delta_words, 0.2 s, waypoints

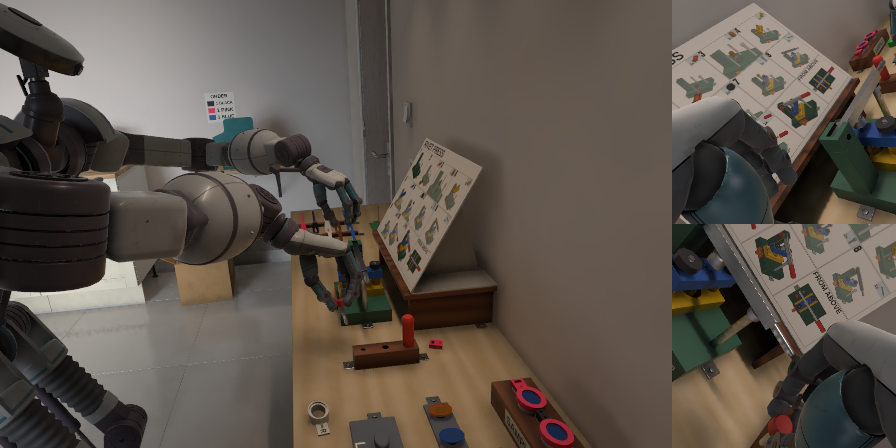R -23 459 895, 24 94 -25, 90 -12 42, 11, tips 22 41 153, 34 75 154, 8 70 154. L -10 409 1276, 23 96 -17, -78 29 56, 36, tips 21 -30 153, 33 -86 155, 9 -86 154. Base. Camera 580, -2 31 95, 100 6 0

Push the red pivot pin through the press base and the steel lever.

R left 25 up 7 away 30 tipnear 10 ccw 10 tipright 7 close 11t500513496i499492497m500496499 L right 0 open 1t500500500 B500500500
